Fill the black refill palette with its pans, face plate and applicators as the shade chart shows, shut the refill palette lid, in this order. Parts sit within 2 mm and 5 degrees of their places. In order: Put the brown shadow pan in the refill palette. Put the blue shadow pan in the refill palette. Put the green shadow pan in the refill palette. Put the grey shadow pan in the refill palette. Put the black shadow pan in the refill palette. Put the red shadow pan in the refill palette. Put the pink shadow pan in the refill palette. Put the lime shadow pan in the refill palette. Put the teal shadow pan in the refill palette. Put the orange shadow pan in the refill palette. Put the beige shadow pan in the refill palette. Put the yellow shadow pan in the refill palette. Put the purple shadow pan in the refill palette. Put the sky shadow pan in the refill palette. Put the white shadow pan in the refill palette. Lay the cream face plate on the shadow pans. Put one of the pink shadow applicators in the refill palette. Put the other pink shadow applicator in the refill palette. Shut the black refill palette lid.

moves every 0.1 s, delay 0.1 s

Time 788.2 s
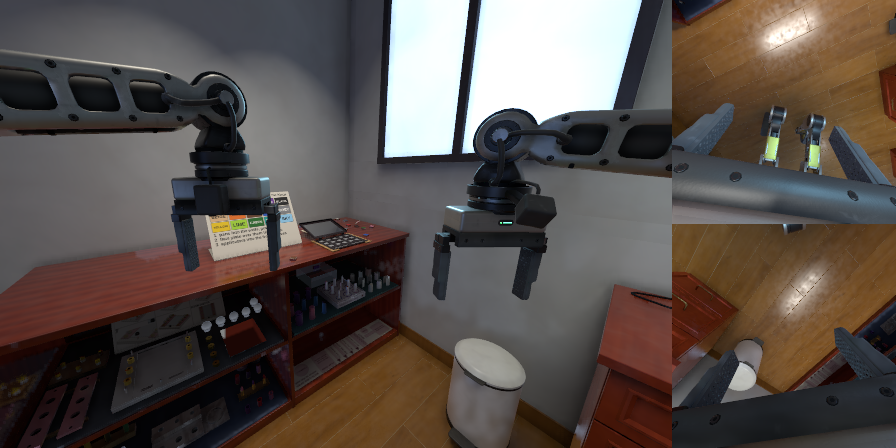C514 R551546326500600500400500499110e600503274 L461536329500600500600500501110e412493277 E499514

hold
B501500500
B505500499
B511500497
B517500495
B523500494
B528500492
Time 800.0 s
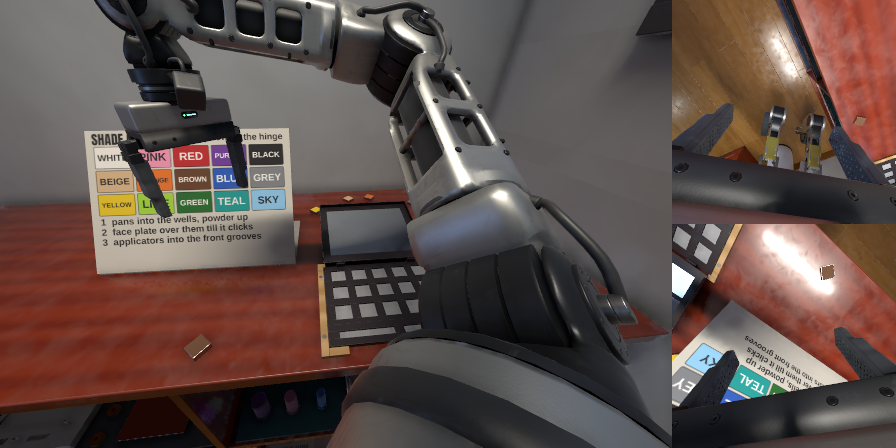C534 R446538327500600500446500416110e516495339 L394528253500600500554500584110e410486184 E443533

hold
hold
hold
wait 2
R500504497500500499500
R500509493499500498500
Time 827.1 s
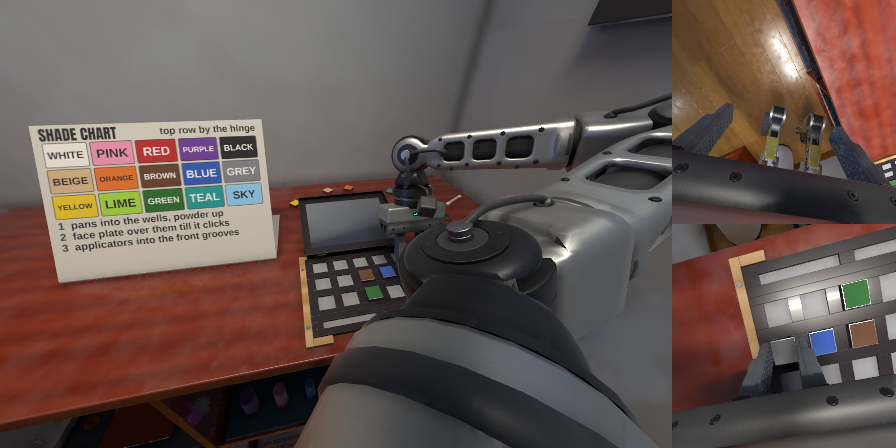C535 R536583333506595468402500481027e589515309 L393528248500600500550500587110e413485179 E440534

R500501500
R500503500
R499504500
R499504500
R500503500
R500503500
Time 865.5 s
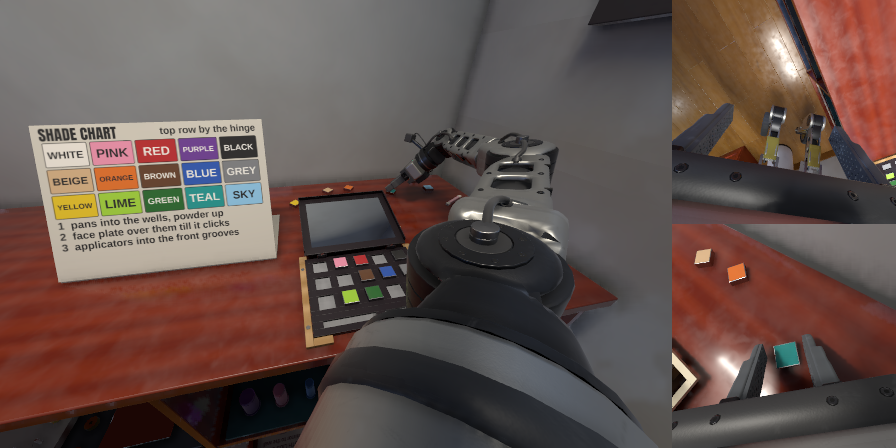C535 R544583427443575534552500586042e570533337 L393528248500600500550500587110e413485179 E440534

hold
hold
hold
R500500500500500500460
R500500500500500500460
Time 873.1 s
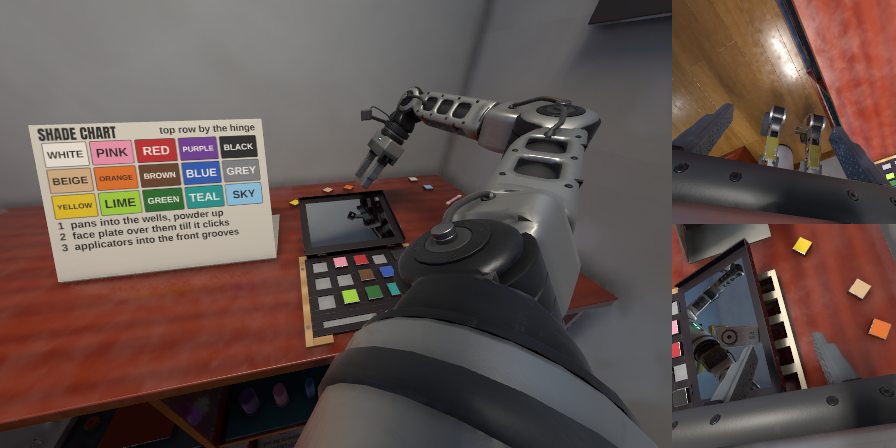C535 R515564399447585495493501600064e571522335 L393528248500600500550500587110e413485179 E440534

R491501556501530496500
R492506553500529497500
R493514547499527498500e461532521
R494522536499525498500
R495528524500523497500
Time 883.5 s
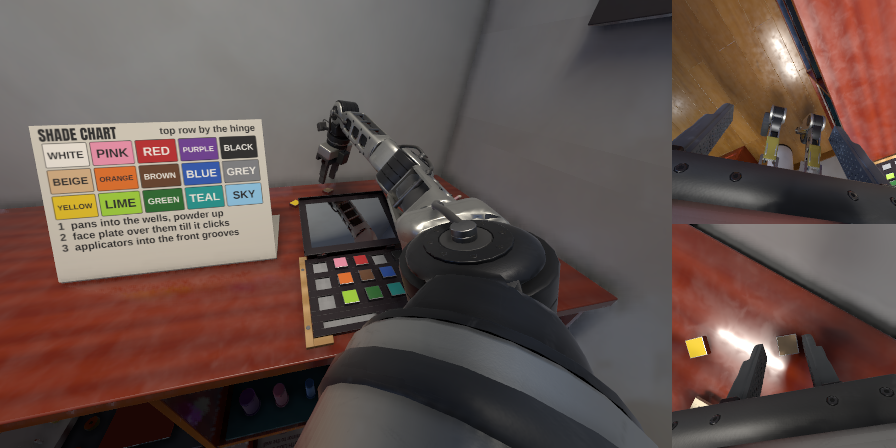C535 R490578428475595520562500578042e531542353 L393528248500600500550500587110e413485179 E440534

R500504500500502500500
hold
hold
hold
R500504500
R501508500
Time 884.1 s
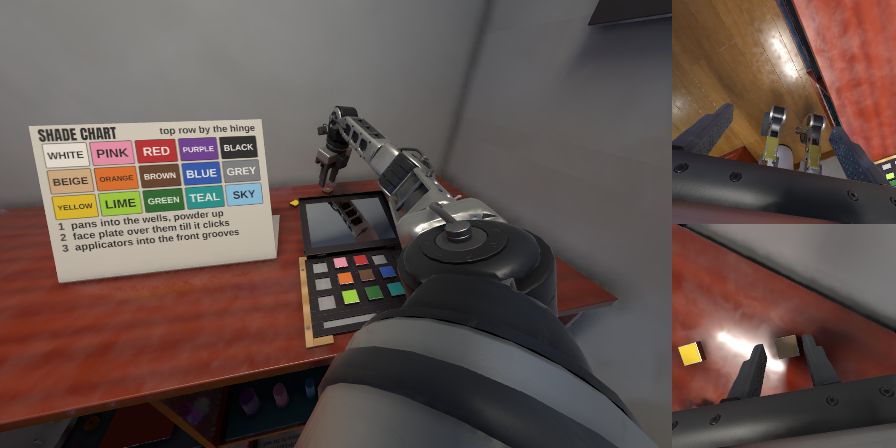C535 R490580428475595521564500576042e532544352 L393528248500600500550500587110e413485179 E440534

R501512501
R500513501500499500500
R500511500
R500506500
R500502500
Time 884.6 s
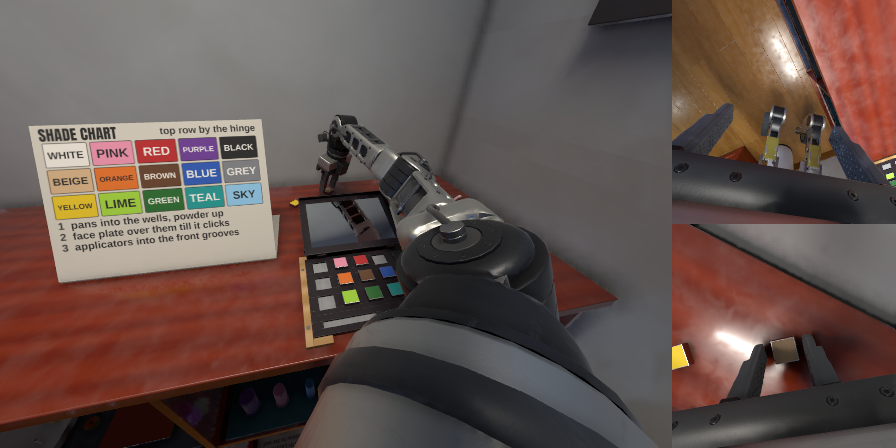C535 R491586429475595520564500577042e533546352 L393528248500600500550500587110e413485179 E440534

hold
R500501500500500500460
R500500500500500500460
R500500500500500500473
hold
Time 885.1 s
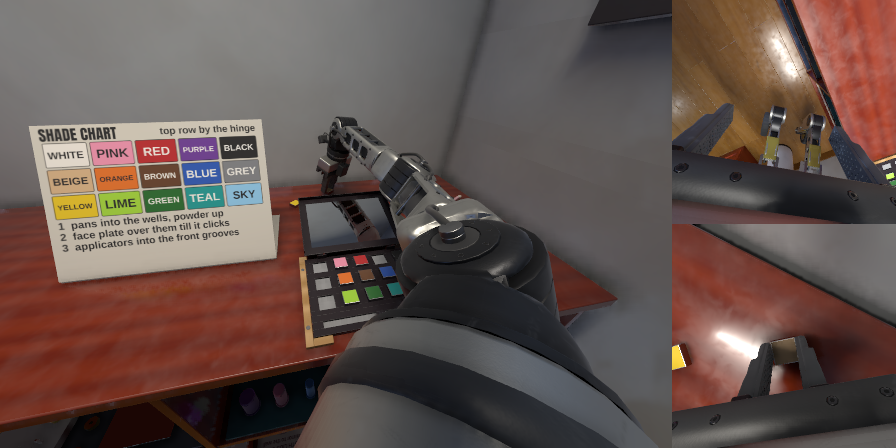C535 R491586429475595521564500577027e533546352 L393528248500600500550500587110e413485179 E440534

hold
hold
R500494500
R500486499500499500500
R501475498500494500500
R502466497500488500500
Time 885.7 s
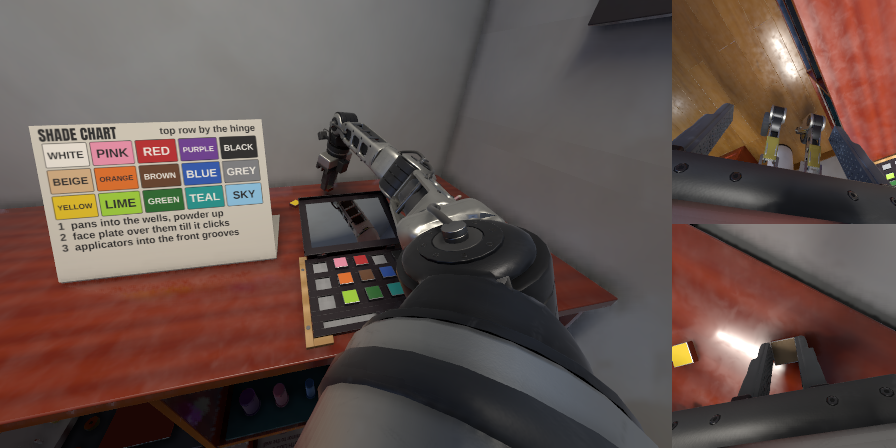C535 R491582428475595520562500578027e533545352 L393528248500600500550500587110e413485179 E440534

R507464492500483500500
R512467485500481500500
R518474478500480500500
R523483472500479500500
R528492466499477500500
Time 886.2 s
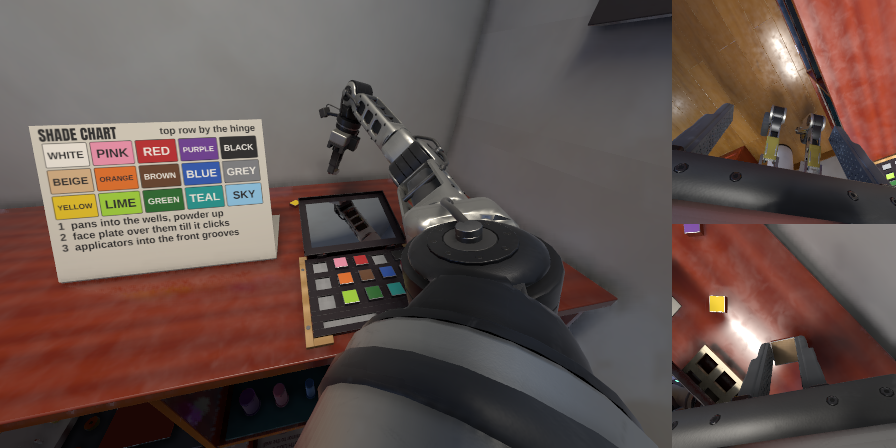C535 R497565421469595511533499594027e537539352 L393528248500600500550500587110e413485179 E440534

R532497460499475500500
R533499457500473500500
R532499456499473500500e548463471
R528500456498474500500
R524501456499475500500
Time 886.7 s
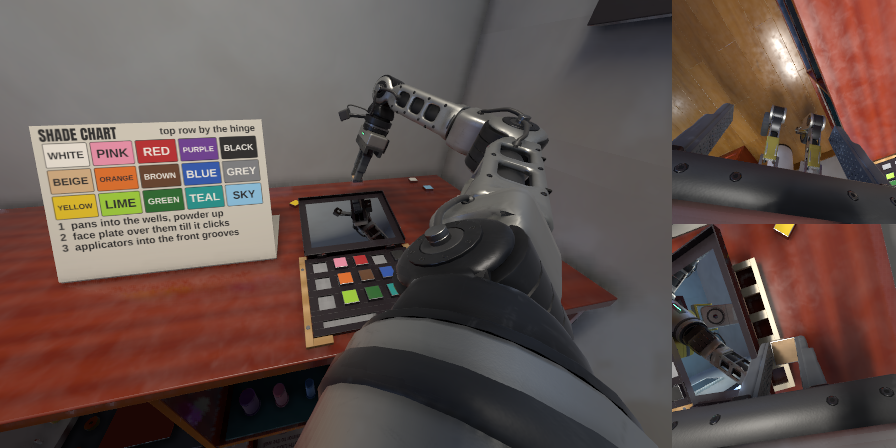C535 R514564399469595496485499599027e564527341 L393528248500600500550500587110e413485179 E440534

R519501454499476500500
R513500453499476500500
R506500453499476500500
R499501452499476500500
R490501451499475500500
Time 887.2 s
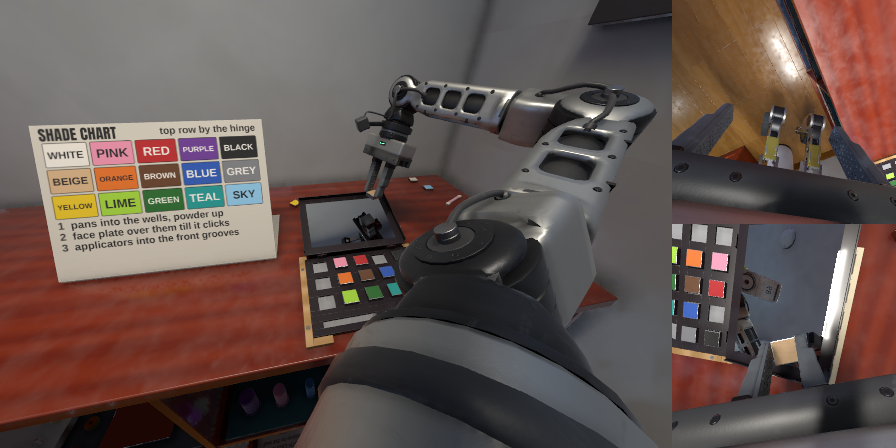C535 R521564373474595482443500582027e578517327 L393528248500600500550500587110e413485179 E440534

R483500451499474500500
R477500453499474500500e501507502
R473500455499474500500
R470501457499475500500
R469501458499475500500
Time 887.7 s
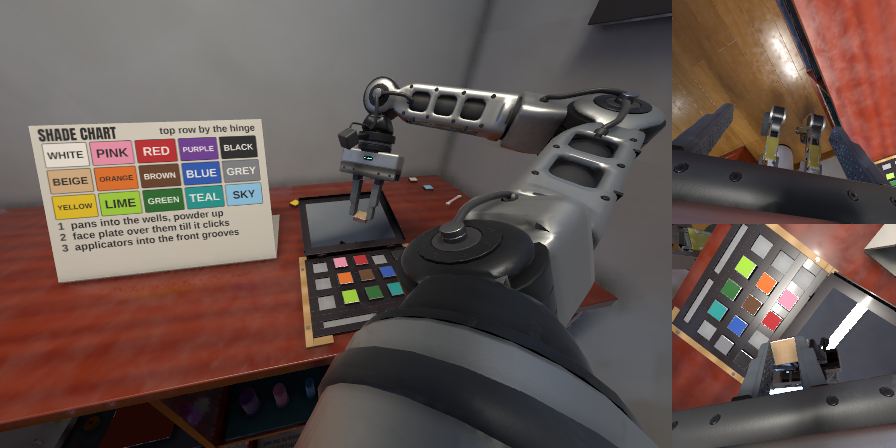C535 R510564348486595472411500545027e579518325 L393528248500600500550500587110e413485179 E440534

R470503459499475500500
R471507461500476501500
R475515466500477501500
R480524474499479500500
R488531484499481500500
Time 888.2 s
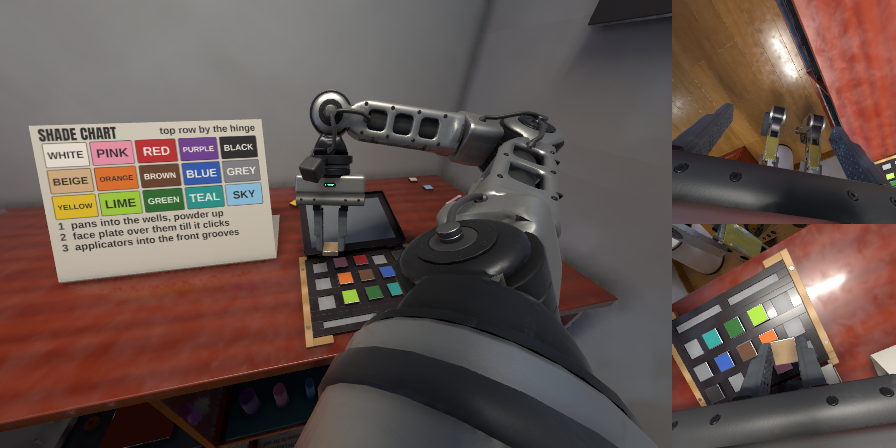C535 R495569327500595468400500501027e567526339 L393528248500600500550500587110e413485179 E440534

R494532492500483500500
R498525497500490501500
R500517500
R500510501500500500500
R500507500
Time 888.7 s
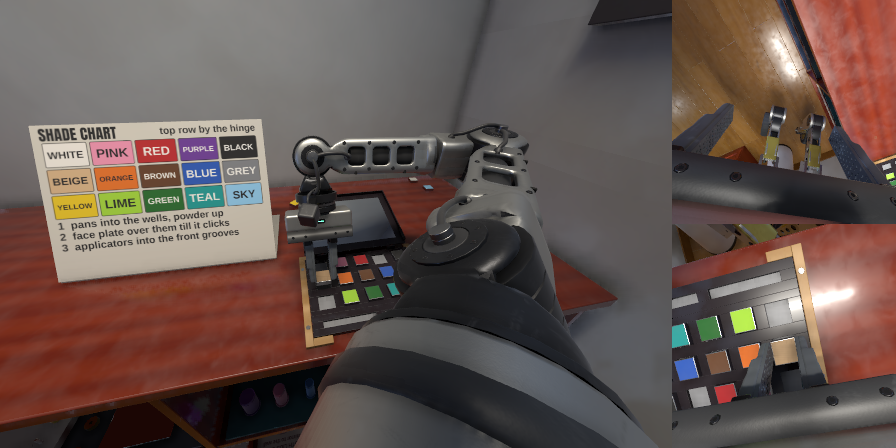C535 R492582324506595468402500481027e561531343 L393528248500600500550500587110e413485179 E440534

hold
hold
hold
R500501500
R500502500501500500500
R500503500
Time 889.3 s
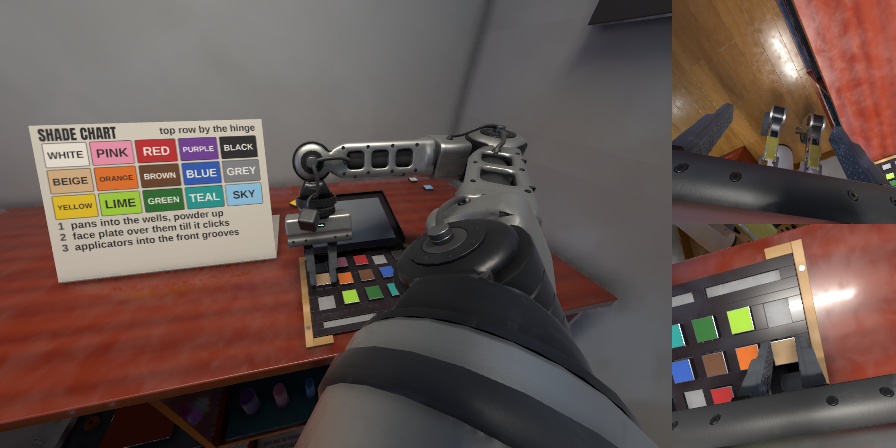C535 R492584324507595468402500481027e561531343 L393528248500600500550500587110e413485179 E440534

R500504500
R500504500
hold
R500501500
hold
hold
R500501500500500500510
R500501500500500500506
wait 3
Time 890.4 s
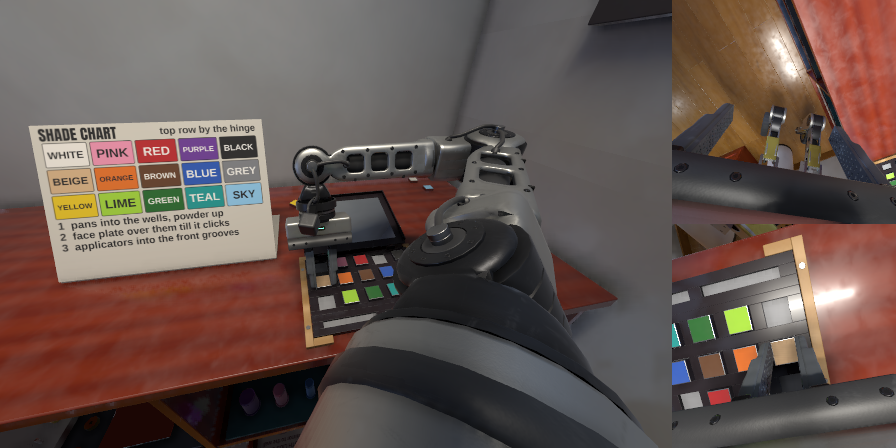C535 R492585324507595469402500481027e561531343 L393528248500600500550500587110e413485179 E440534

hold
hold
hold
R500497500
R500491499
R500482500500504500500
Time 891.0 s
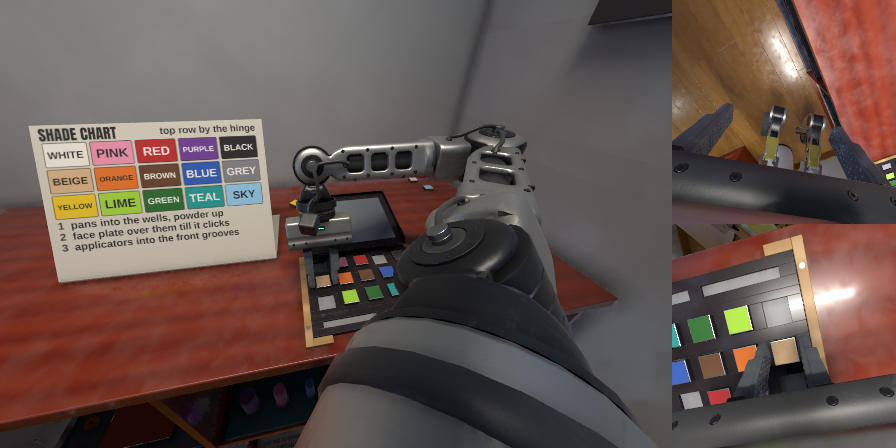C535 R492585324507595469402501481033e561531343 L393528248500600500550500587110e413485179 E440534

R500472502499511500500
R500467507498518500527
R500468513498521500500
R499474521499523500500
R499481530499525500500
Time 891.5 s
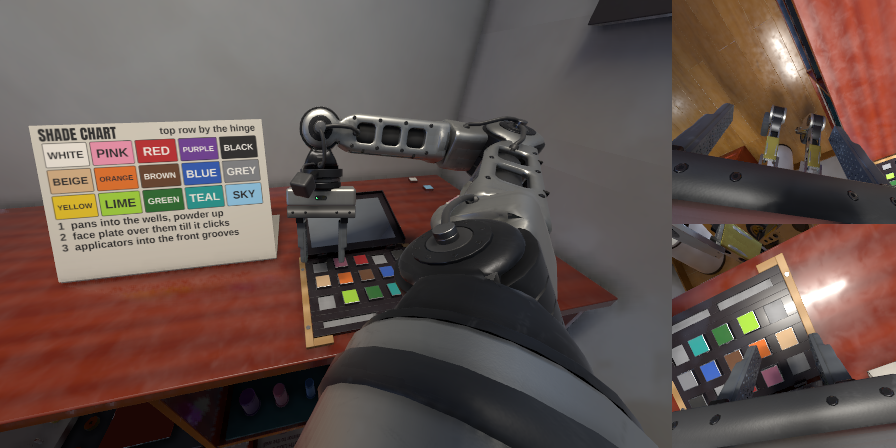C535 R492570327499594466400500505060e565528341 L393528248500600500550500587110e413485179 E440534

R499488537498526501500
R498494541498527501500
R498498544499528501500
R497500544499529501500
R495501544499529501500
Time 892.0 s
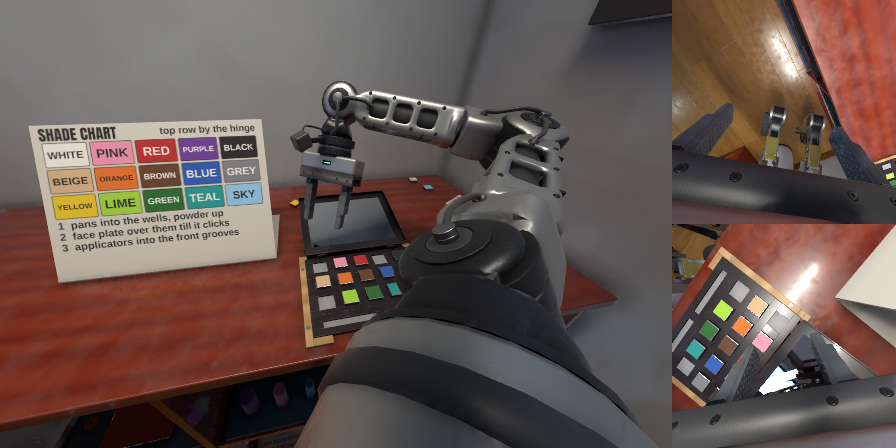C535 R492564348481593469415500553060e568525338 L393528248500600500550500587110e413485179 E440534

R492501544499529501500
R489500543499529501500
R486500542500528501500
R483500541500528502500
R481501540500529502500
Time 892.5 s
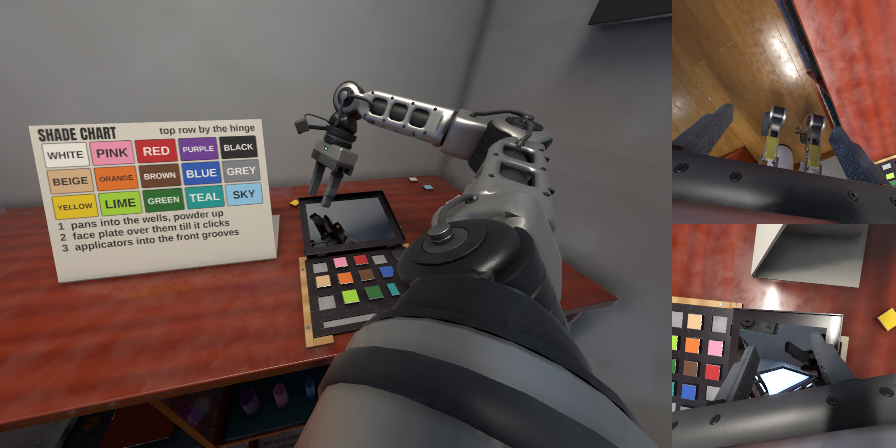C535 R487564372465592482455501589060e564527341 L393528248500600500550500587110e413485179 E440534

R478500539501529502500
R476500538501529502500
R475501537501529502500
R475503536501528502500e472516512
R477508532501526502500e474512509
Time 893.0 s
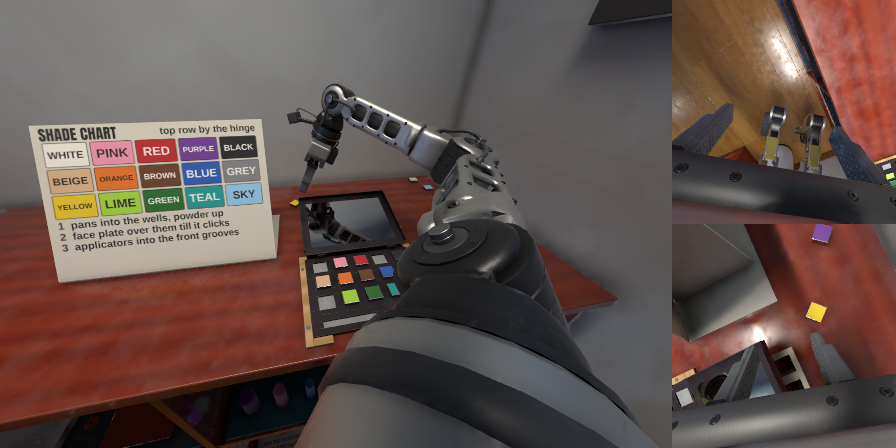C535 R475565393457590503509501600060e552537348 L393528248500600500550500587110e413485179 E440534

R480513527501524501500e479510506
R485521520501522501500
R490526512502521501500
R495526505502517501500
R498519502501510501500
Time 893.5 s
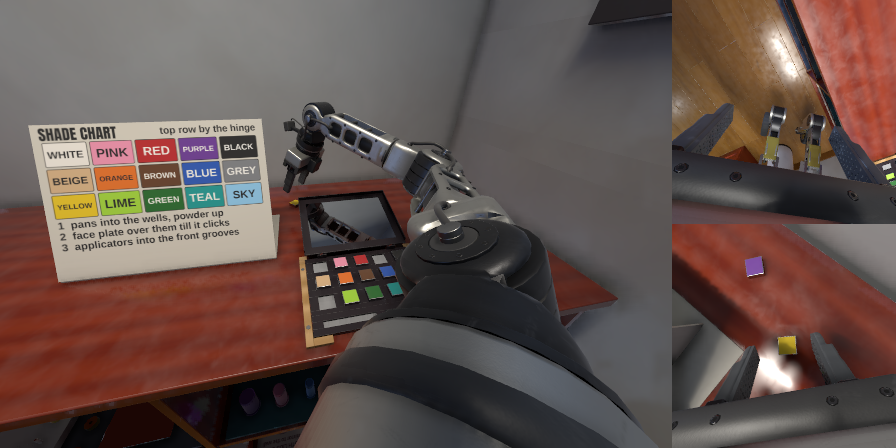C535 R466574406461589523552501586060e543542351 L393528248500600500550500587110e413485179 E440534

R499511500501505501500
hold
R500501500500500500500
hold
hold
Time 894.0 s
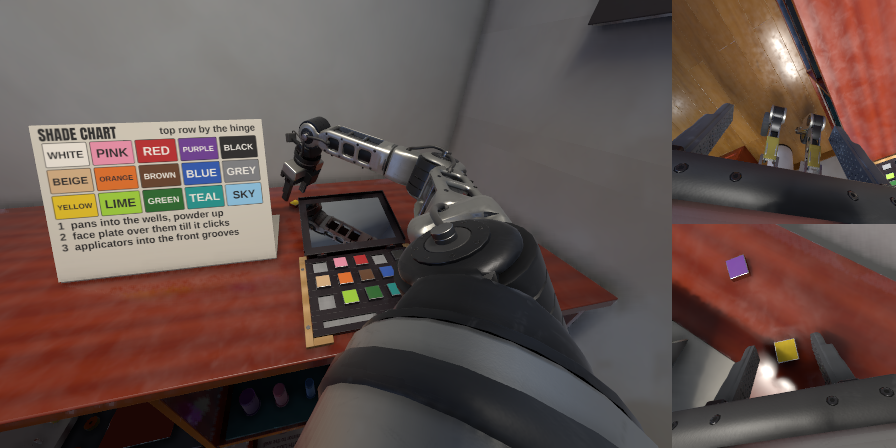C535 R466580406463589528560500580060e544543350 L393528248500600500550500587110e413485179 E440534

R500503499500500500482
R499508499
R499512500
R500513500500499499500
R500510500
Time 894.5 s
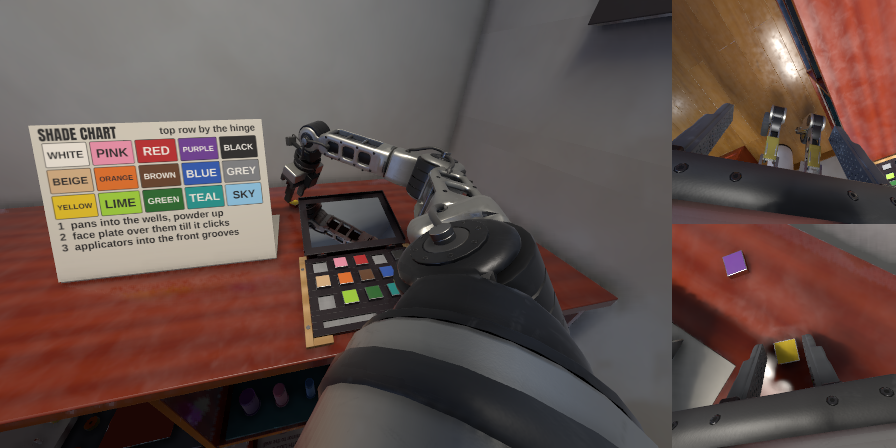C535 R465583406463589528560500580042e545543350 L393528248500600500550500587110e413485179 E440534

R500506500
R500503500
hold
hold
R500500500500500501460
